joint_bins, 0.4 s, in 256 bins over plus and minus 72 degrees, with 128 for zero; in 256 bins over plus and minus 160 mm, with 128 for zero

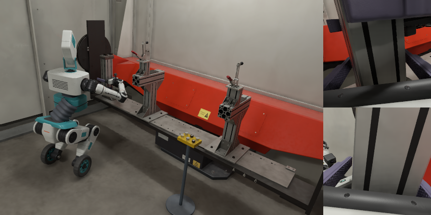R joints 55 33 -53 82 -40 45 -77, 572 24 224, 16 99 1, 99 -16 0, 128. L joints 52 33 -79 100 -49 -22 -73, 594 -48 134, 71 -70 3, -70 -71 0, 128. Torso joints 40. Base. Camera -1538 -1502 1043, 85 33 -41, 39 -92 7

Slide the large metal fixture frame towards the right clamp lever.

127 129 128 130 128 128 128 255 128 129 127 130 129 126 127 255 128 128 128 128
